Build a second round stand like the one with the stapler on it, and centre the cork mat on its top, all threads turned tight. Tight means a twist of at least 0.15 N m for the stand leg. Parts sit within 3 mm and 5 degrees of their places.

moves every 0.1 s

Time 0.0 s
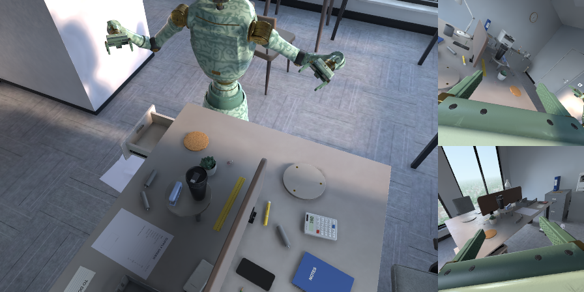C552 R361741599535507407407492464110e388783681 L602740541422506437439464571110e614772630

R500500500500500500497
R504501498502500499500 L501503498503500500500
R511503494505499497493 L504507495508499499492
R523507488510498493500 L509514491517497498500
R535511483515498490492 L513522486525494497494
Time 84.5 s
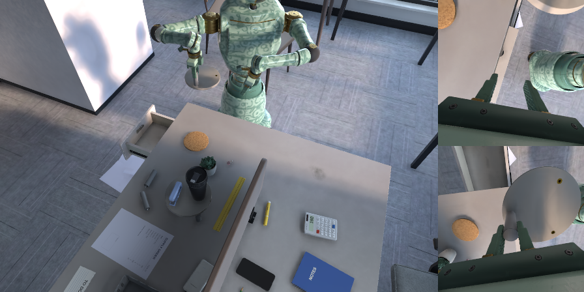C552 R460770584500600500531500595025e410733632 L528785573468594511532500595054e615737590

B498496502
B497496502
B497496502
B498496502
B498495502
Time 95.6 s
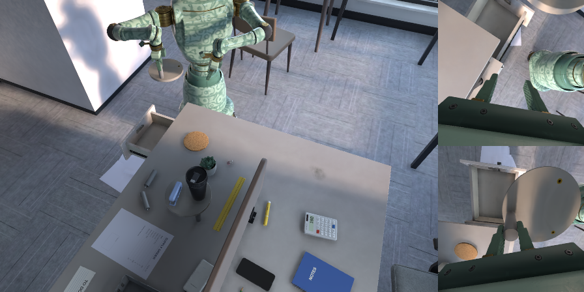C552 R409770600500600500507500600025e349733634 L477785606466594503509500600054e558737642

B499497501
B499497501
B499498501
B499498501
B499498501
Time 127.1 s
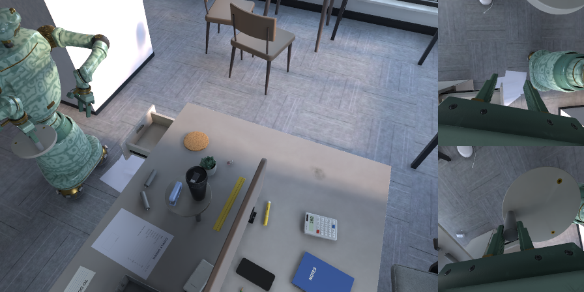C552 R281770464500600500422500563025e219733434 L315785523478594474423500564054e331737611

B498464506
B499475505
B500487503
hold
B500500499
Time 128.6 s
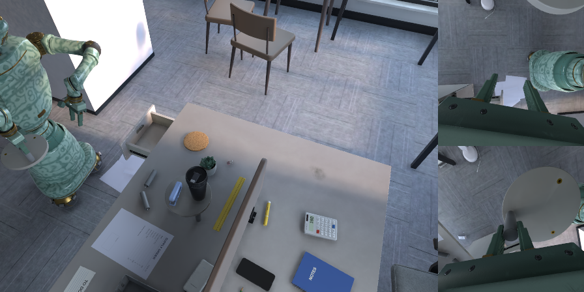C552 R277770450500600500421500561025e216733418 L310785509479594473422500562054e324737597

B499490502
B500490502
B500490502
B499489502
B499489502
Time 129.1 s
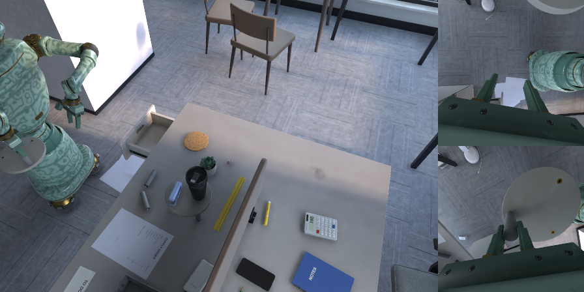C552 R276770445500600500420500560025e215733412 L308785505479594473421500562054e322737592

B500490502
B500490502
B500490502
B499490501
B499491501
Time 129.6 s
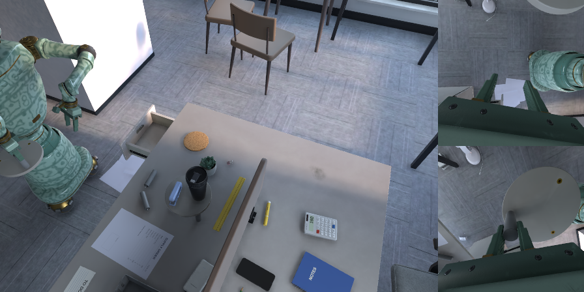C552 R275770440500600500420500560025e214733407 L307785500479594473421500561054e319737588

B500491501
B500492502
B500493502
B500493501
B499494501
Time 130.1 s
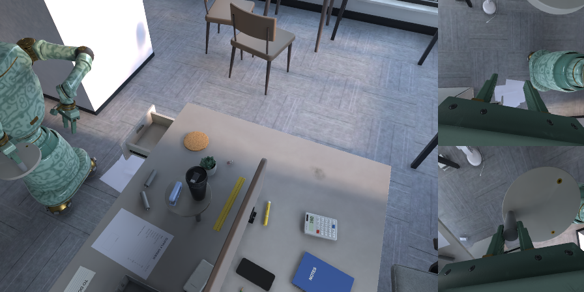C552 R274770437500600500420500559025e213733403 L306785497479594473420500561054e318737584

B499495501
B500496500
hold
B500499500
hold
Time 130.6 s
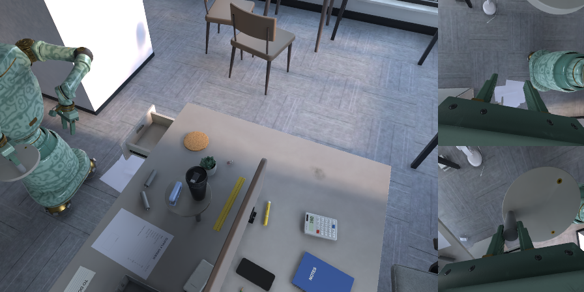C552 R273770435500600500419500559025e212733402 L305785495479594473420500561054e317737583

hold
B500499500
hold
B500499501
B500498501
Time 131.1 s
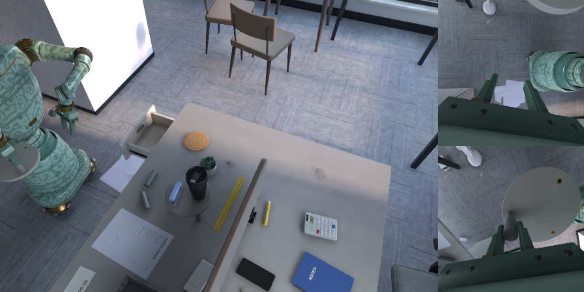C552 R273770435500600500419500559025e212733401 L305785495479594473420500560054e317737583

hold
B500498500
B500497500
B500497501
B500497501
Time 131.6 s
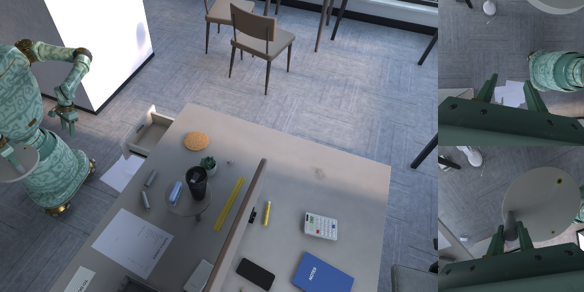C552 R273770433500600500419500559025e212733400 L305785494479594473420500560054e316737582

B500496500
B499496500
B499496501
B500496501
B500496501
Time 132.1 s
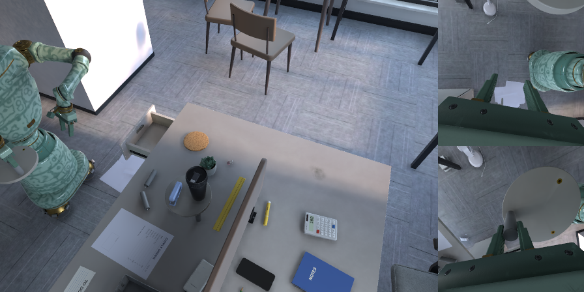C552 R272770432500600500419500559025e212733398 L304785492479594473420500560054e316737580

B500495501
B500495501
B500495501
B500495501
B500495501
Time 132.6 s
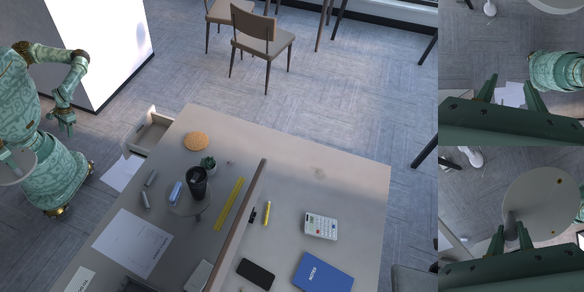C552 R272770430500600500419500559025e212733396 L303785490479594473420500560054e315737578

B500495501
B499494501
B499494501
B500495501
B500495500
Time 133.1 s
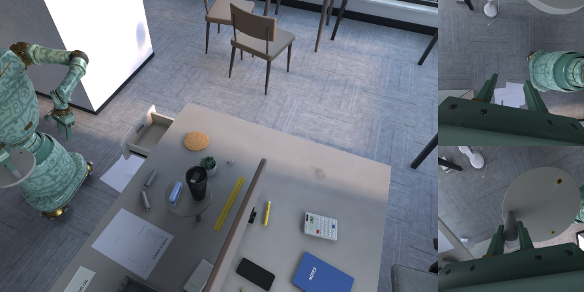C552 R271770427500600500419500558025e211733393 L302785488480594473420500559054e313737576

B500495501
B500494501
B500494501
B500495501
B500496501
